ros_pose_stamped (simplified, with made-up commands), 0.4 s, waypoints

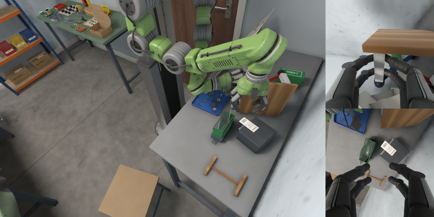R 500 -153 261, 0 0 -100, 89 46 0, 43, tips 18 -29 146, 18 29 146, -18 29 146, -18 -29 146. L 431 62 187, 73 69 -2, 5 -9 -99, 14, tips 19 15 144, 18 -16 145, -18 -16 145, -18 15 144. Base. Camera 601 -597 817, -51 36 -78, 74 65 -18
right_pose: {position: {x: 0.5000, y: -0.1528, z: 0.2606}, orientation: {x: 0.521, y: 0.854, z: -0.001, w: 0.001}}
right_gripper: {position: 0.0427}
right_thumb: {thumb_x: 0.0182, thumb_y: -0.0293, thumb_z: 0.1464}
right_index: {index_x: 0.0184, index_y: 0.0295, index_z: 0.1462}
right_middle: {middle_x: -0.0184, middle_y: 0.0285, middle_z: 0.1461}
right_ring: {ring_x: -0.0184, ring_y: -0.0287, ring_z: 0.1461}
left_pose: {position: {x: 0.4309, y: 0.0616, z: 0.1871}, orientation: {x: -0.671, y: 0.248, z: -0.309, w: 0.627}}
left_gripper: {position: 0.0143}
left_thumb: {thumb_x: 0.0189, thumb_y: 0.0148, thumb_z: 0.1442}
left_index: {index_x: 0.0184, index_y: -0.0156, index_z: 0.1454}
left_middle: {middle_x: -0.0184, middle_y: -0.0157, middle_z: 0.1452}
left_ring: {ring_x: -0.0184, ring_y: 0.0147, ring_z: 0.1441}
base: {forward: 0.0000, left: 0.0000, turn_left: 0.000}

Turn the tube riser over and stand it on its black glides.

right_pose: {position: {x: 0.4994, y: -0.1527, z: 0.2609}, orientation: {x: 0.521, y: 0.854, z: -0.001, w: 0.001}}
right_gripper: {position: 0.0425}
right_index: {index_x: 0.0184, index_y: 0.0298, index_z: 0.1462}
right_middle: {middle_x: -0.0184, middle_y: 0.0279, middle_z: 0.1461}
right_ring: {ring_x: -0.0184, ring_y: -0.0286, ring_z: 0.1461}
left_pose: {position: {x: 0.4177, y: 0.0802, z: 0.2024}, orientation: {x: -0.708, y: 0.163, z: -0.401, w: 0.558}}
left_gripper: {position: 0.0002}
left_thumb: {thumb_x: 0.0180, thumb_y: -0.0231, thumb_z: 0.1185}
left_index: {index_x: 0.0184, index_y: 0.0362, index_z: 0.0988}
left_middle: {middle_x: -0.0184, middle_y: 0.0357, middle_z: 0.0996}
left_ring: {ring_x: -0.0184, ring_y: -0.0350, ring_z: 0.1046}
